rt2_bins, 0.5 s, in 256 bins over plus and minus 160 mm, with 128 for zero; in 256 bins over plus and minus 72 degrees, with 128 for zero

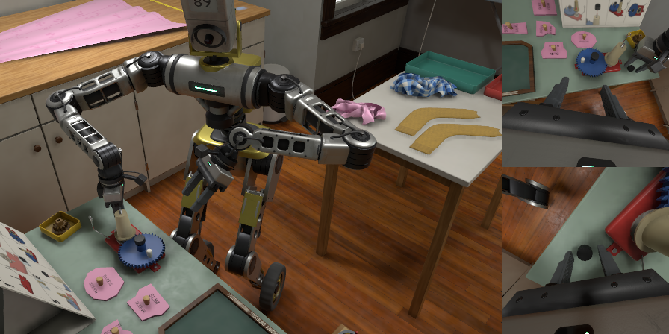R 400 -161 24, 0 0 -100, 84 54 0, 46. L 414 103 179, 50 -46 -73, -68 -73 0, 60. Base. Camera 1176 589 931, -74 -31 -59, -39 92 0

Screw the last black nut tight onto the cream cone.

0 128 128 125 128 128 127 242 128 128 128 128 128 128 116 128 128 128
